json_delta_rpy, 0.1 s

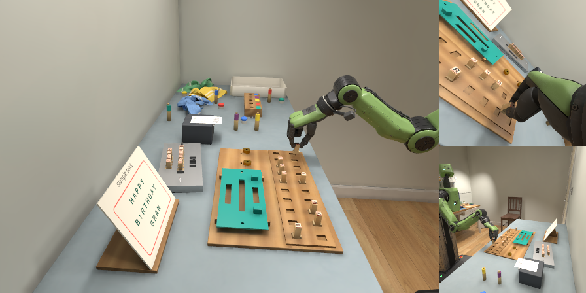R 658 -320 73, 1 -22 -98, 99 -16 5, 1, tips 15 34 124, 16 56 126, 6 44 67, -10 41 59. Base. Camera 1002 554 482, -10 -90 -42, -99 10 3

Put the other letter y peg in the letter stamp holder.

{"arm": {"position": {"x": 8.2, "y": -1.9, "z": 15.3}, "rotation": {"roll": 0.1, "pitch": -0.5, "yaw": 0.0}}}
